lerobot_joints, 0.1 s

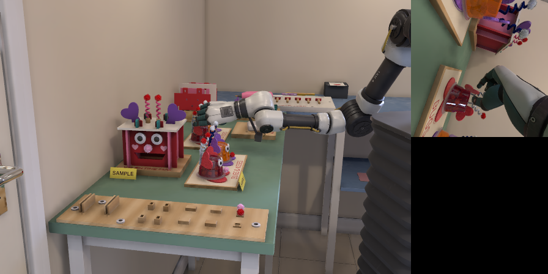R joints 5 30 92 -11 -25 -30, 557 -491 80, 55 -75 -37, 83 56 9, 12, tips 15 27 125, 15 66 126, 6 44 73, -10 41 65, -22 40 59. Torso joints 360. Base. Camera 757 947 434, -14 -95 -27, -99 15 0
{"j1.pos": 5.1, "j2.pos": 30.3, "j3.pos": 91.9, "j4.pos": -10.9, "j5.pos": -25.2, "j6.pos": -29.6, "grip.pos": 13, "thumb_x.pos": 15.2, "thumb_y.pos": 27.3, "thumb_z.pos": 124.8, "index_x.pos": 15.2, "index_y.pos": 65.8, "index_z.pos": 125.7, "middle_x.pos": 6.4, "middle_y.pos": 43.8, "middle_z.pos": 73.0, "ring_x.pos": -10.0, "ring_y.pos": 40.6, "ring_z.pos": 65.2, "little_x.pos": -21.8, "little_y.pos": 39.7, "little_z.pos": 58.7, "t1.pos": 360.0, "forward.pos": 0.0, "left.pos": 0.0, "turn_left.pos": 0.0}

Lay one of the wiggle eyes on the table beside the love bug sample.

{"j1.pos": 4.9, "j2.pos": 30.4, "j3.pos": 92.4, "j4.pos": -10.9, "j5.pos": -25.5, "j6.pos": -29.5, "grip.pos": 13, "thumb_x.pos": 15.3, "thumb_y.pos": 26.5, "thumb_z.pos": 124.8, "index_x.pos": 15.0, "index_y.pos": 66.1, "index_z.pos": 125.7, "middle_x.pos": 6.4, "middle_y.pos": 43.7, "middle_z.pos": 73.9, "ring_x.pos": -10.0, "ring_y.pos": 40.6, "ring_z.pos": 66.1, "little_x.pos": -20.7, "little_y.pos": 38.7, "little_z.pos": 59.7, "t1.pos": 360.0, "forward.pos": 0.1, "left.pos": 0.0, "turn_left.pos": 0.0}
